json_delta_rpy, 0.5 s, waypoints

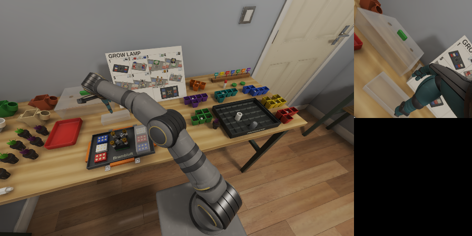R 580 331 100, 0 0 -100, 100 7 0, 75, tips 12 -4 105, 18 83 105, 3 83 105. Base. Camera 16 139 549, 65 -18 -74, -26 -96 0

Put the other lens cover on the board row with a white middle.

{"arm": {"position": {"x": -1.4, "y": 2.1, "z": -72.3}, "rotation": {"roll": 0.0, "pitch": 0.0, "yaw": 0.1}, "thumb": {"thumb_x": 0.1, "thumb_y": 0.2, "thumb_z": -0.3}, "index": {"index_x": 0.2, "index_y": 0.7, "index_z": -0.3}, "middle": {"middle_x": 0.0, "middle_y": -0.2, "middle_z": 0.0}}, "base": {"forward": 0.0, "left": 0.1, "turn_left": 0.0}}
